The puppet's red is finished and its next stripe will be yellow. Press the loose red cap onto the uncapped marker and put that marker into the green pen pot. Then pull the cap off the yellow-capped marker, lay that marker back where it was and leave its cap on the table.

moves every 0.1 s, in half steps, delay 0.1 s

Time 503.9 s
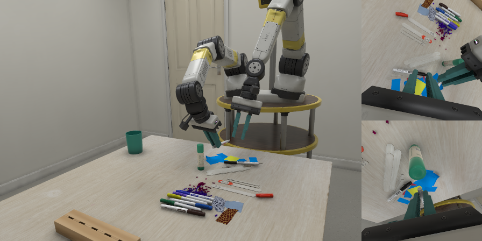C515 R531589497538585537430500571011e533495548 L551581487472592472405478524024e609444534

L527506460502464499500
L527506460502464501500
L525506461502464501500
L525506461502464501500
L525506461502466501500
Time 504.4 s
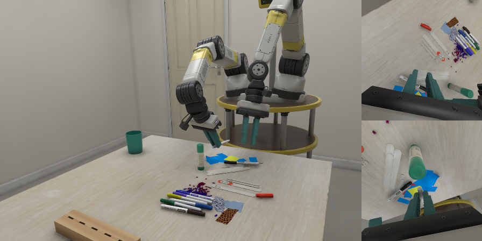C515 R531589497538585537430500572011e533495548 L558583475483593467403478490024e609448531

L525506461502466499500
L523506461502464499500
L519506462502464501500
L514508462502464501500
L510508461502464501500
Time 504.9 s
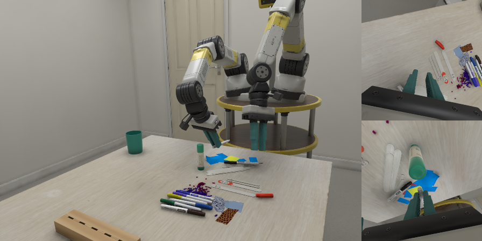C515 R531589497538585537430500572011e533495548 L564585464494594465412479457024e608453526

L504510462502464501500
L500510461502464499500
L498510462502464499500
L493512463502464501500
L491512462502466501500
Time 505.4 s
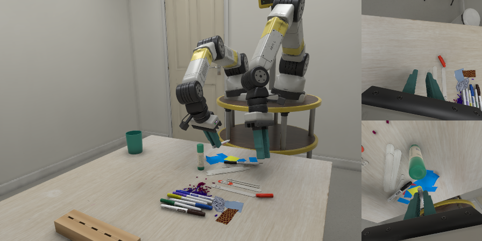C515 R531589497538585537430500572011e533494548 L564588453506595468432481429024e603463520

L491510462502466501500
L491510462502464501500
L491512462502464501500
L491512462502466501500
L491512464502466501500
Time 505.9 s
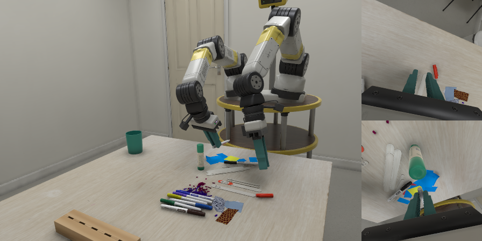C515 R531589497538585537430500572011e533494548 L561592442516596475460483410024e598478514

L491510464502466501500
L492510467502468501500
L495508474502472501500
L497506481500480500500
L497502489500488500500
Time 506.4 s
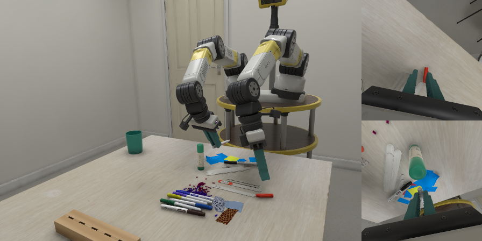C515 R531589497538585537430500572011e533494548 L559595433522596483488486402024e593497510

L499500496500494500500
hold
hold
hold
L500512500
L500526494
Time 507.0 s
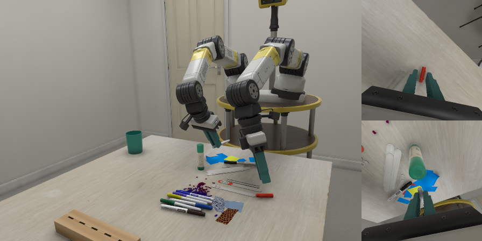C515 R531589497538585537430500571011e533494548 L559596431523596484492486401024e592502509

L502538492
L502540492
L501534496
L502522499
L503510503
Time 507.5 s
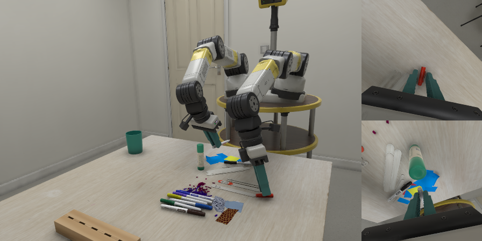C515 R531589497538585537430500572011e533494548 L558606428523596485492486401024e591515509

hold
hold
L503500505500500500477
hold
hold
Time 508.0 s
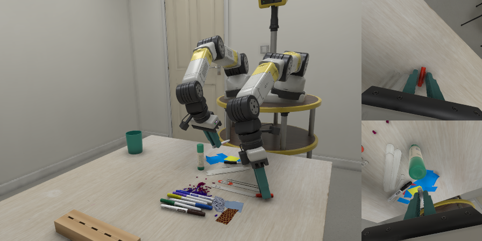C515 R531589497538585537430500571011e533494548 L558606428523596484492486401023e591515509

hold
L503498503
hold
hold
L503498505
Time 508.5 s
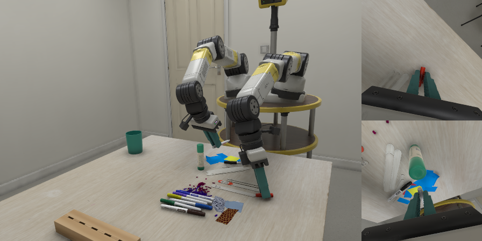C515 R531589497538585537430500571011e533494548 L558606428523596485492486401013e591515509

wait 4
L502498507
hold
hold
hold
L503482505
L502464507500502500500
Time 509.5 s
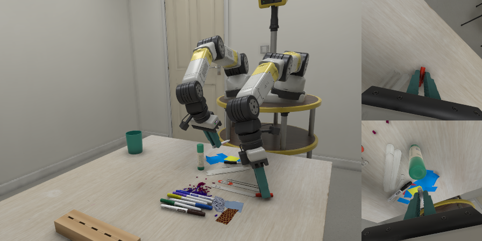C515 R531589497538585537430500571011e533494548 L558606429523596485492486401013e591513509

L501450511498506499500
L503452519501512498500
L503466534501520498500
L502484546501530498500
L502490552501534498500
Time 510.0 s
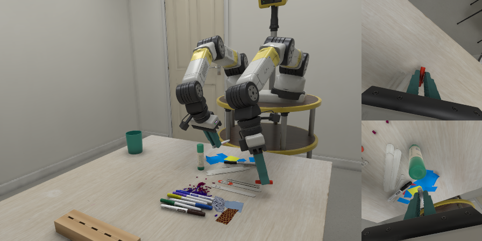C515 R531589497538585537430500571011e533494548 L558596434522596481480486403013e593492511

L502492552502534499500
L502494552503536497500
L502494554501536496500
L502494554501536496500
L502494552502534499500
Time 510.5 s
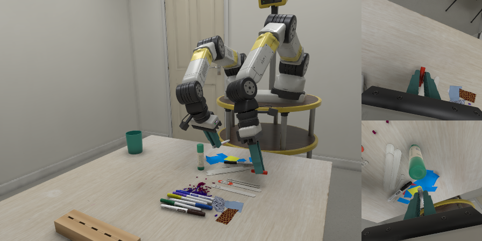C515 R531589497538585537430500571011e533495548 L559595446517596476451488414013e595477516

L500494554502534499500
L500494554501536496500
L500494554501536496500
L502494552502534499500
L502496552502534499500
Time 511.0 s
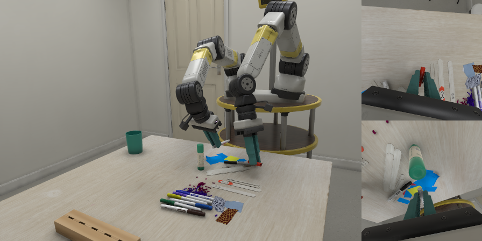C515 R531589497538585537430500571011e533495548 L559594462510596472422490438013e598464522

L502496554501536496500
L500494554501536496500
L500494554502534499500
L500496554502534499500
L502494554501536498500
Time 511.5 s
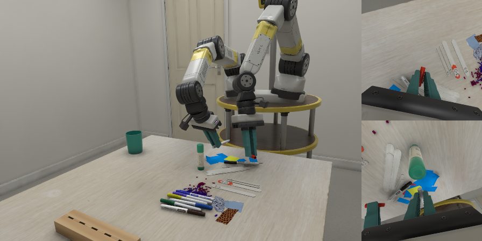C515 R531589497538585537430500571011e533495548 L559593475504596471407493464013e600457527

L502496554501536496500
L502496554501536496500
L502496554501534498500
L502494554502534499500
L502494554503536497500
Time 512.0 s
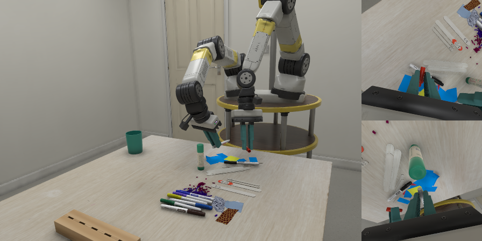C515 R531589497538585537430500571011e533495548 L559592490496596472400495498013e600450533

L502496554501536498500
L502496554501534498500
L502496554501534496500
L502496554501536496500
L501496556502536499500
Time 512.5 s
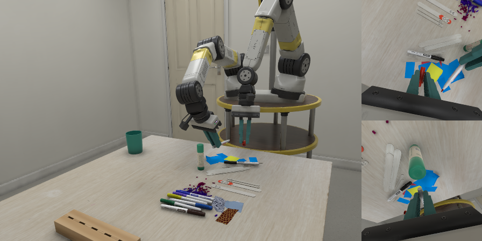C515 R531589497538585537430500571011e533495548 L559591506490597476406498535013e600445541

L501496556502534499500
L503498557501534498500
L503498557501536498500
L503496551501534496500
L494498529501524498500
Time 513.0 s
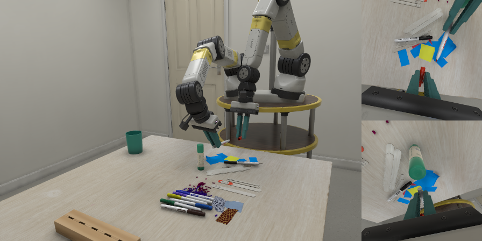C515 R531589497538585537430500571011e533495548 L559589521484597482423500564013e600441547

L483502508502514499500e493508496
L479502492502508501500e499512481
L481500487e508514471
L490498489e508510477
Le503506488
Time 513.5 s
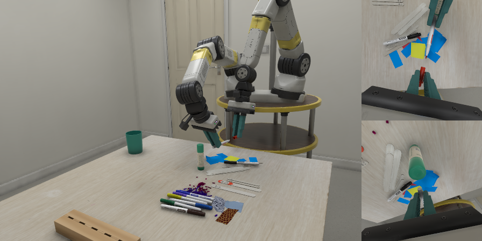C515 R531589497538585537430500572011e533495548 L555589521483597484430499571013e601442543

hold
hold
hold
hold
L500502500498500499500
hold
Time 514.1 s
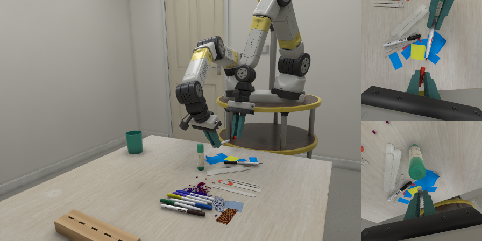C515 R531589497538585537430500572011e533495548 L555589520483597484430500572013e600442544

L500500500
hold
hold
hold
R511496507
R519496513
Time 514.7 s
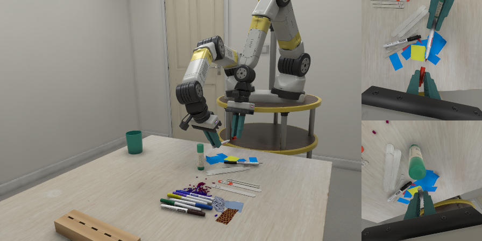C515 R531589497538585537430500572011e533494548 L554589520483597483430500571013e600443544

R521496516
R520498518
R521498522
R522498525
R525496523
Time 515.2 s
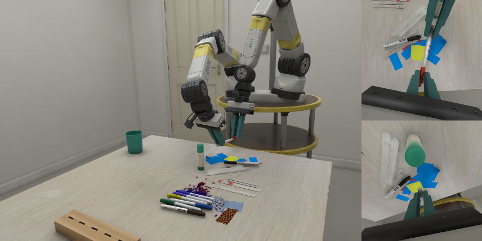C515 R536589501538585537430500572011e534487550 L554589520483597484430500571013e600443544

R525498523
R521498520 L499500498
R518498519 L493500494
R518498517 L489498489
R523498521 L482498483
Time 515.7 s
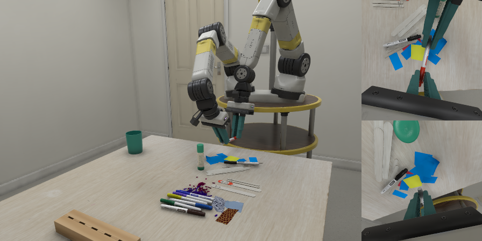C515 R540589506537586535430501572011e535480552 L555590520484597484430500571013e601443542

L482496483
L482494483
hold
hold
R515504514 L489494489
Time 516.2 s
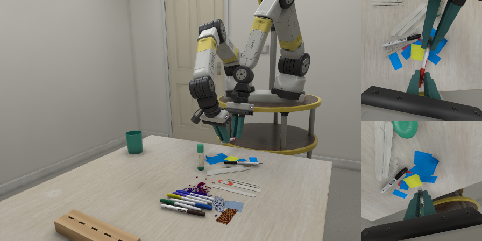C515 R541588506536587534430501572011e535477553 L554590520485598485430500572013e602444539

R510504509 L495494495
R503502503 L498494499
R498502499 L501494502
R498502499 L503494505
hold
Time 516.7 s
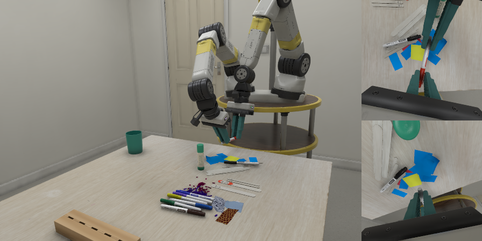C515 R541589506539584537430500571011e535481551 L554590520484597484430500571014e600443543

hold
hold
L501500502
hold
L501498502500500500500
hold
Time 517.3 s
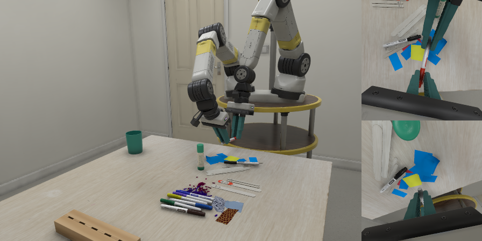C515 R541589506538585537430500571011e535481551 L554590520483597484430500571013e599443543

L501500502
hold
hold
hold
hold
L503498503500500500514
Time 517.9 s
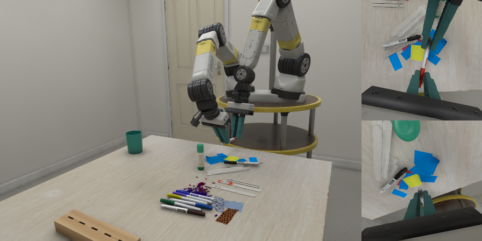C515 R541589506538585537430500571011e535481551 L554590520484597484430500571013e600443543

hold
hold
hold
hold
hold
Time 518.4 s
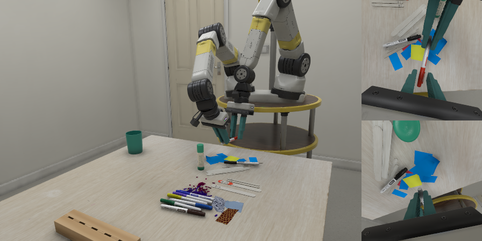C515 R541589506538585537430500572011e535481551 L554590520484597484430500571027e600443543

R493490494 L503490503
R480478482 L506474508
R464464472499500502500 L512460508499500502500
R447452467497500503500 L519450507
R433448478494502507500 L522452502
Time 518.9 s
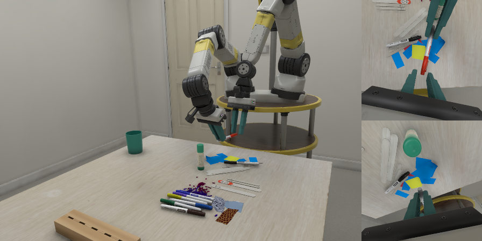C515 R535583501538585536430500571011e534483551 L556583521483597484430500571027e606440543

R423450500490504514500 L523464498
R416452519487504519500 L518480496502486501500
R416454527484504523500 L511492499507462506500
R416460529483506524500 L504500501511434511500
R417464531483506526500 L501500502515412514500
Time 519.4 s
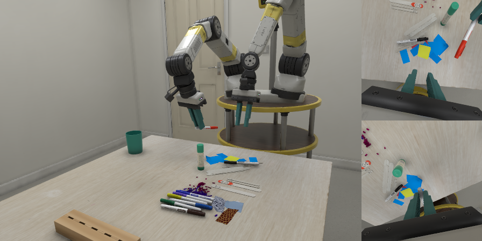C515 R512570503525594525433498574011e530473558 L560577520483597484417495556027e616435544

R418468534481506526500 L499500502518400517500
R418468534480506528500 L499500502518396517500
R416468533480506528500 L499498502518396517500
R418468534480506528500 L502498501516398517500
R418470536480506528500 L502500501516398517500
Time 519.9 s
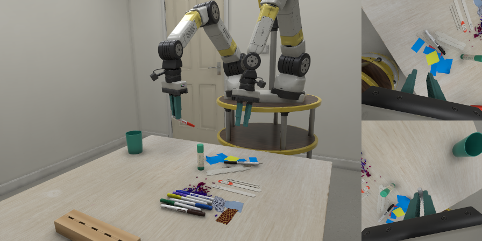C515 R489562512501600506438496579011e530454573 L560577520483597484410478462027e611434550

R420472534480506530500 L501500502518396517500
R420474536480506530500 L501498502518396519500
R422478537480506528500 L502498501518396517500
R421482539480508528500 L502500501518398517500
R423486541480508528500 L502500501518398517500
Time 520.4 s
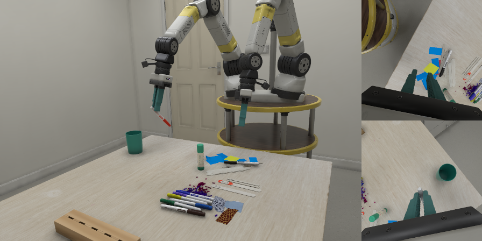C515 R464555523472595486445496584011e533441587 L560577520483597484498483402027e605433557

R423488541480506530500 L501500502518396517500
R423490541480506530500 L501498502518396517500
R427488538480506528500 L502498501518398517500
R435490534481506524500 L502498501518398517500
R447490529486504521500 L502498501516404517500
